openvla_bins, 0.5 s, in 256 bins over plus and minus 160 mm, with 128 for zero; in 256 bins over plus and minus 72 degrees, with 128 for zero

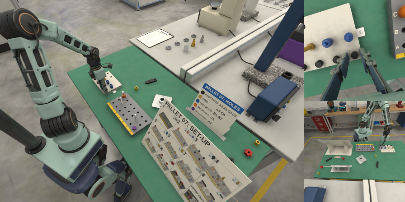R -322 -82 1057, 2 64 77, 62 60 -51, 33. Base. Camera 1655, -2 -64 -77

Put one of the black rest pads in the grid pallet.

128 128 128 128 128 128 0 128 128 128
